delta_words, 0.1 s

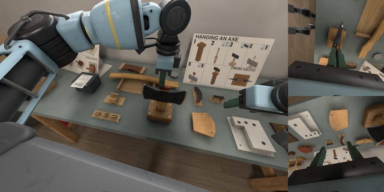R 300 264 190, 11 87 47, -97 1 22, 64. L 69 268 309, 1 100 -1, 22 1 98, 4. Base. Head 15 48. Camera 482, 0 75 67, 100 0 0

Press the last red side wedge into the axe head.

L down 4 close 4 B500500500
